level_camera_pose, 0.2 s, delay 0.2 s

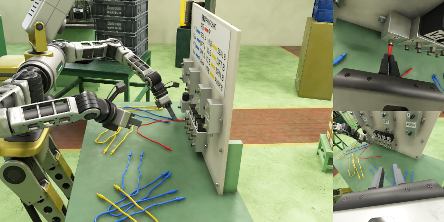R -89 471 1005, 53 51 67, 79 0 -62, 26. L 60 674 1486, 50 84 -19, 6 -26 -96, 4. Base. Camera 758, 1 39 92, 100 -3 0
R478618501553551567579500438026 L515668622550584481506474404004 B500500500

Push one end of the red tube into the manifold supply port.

L513668621550584481507474404000
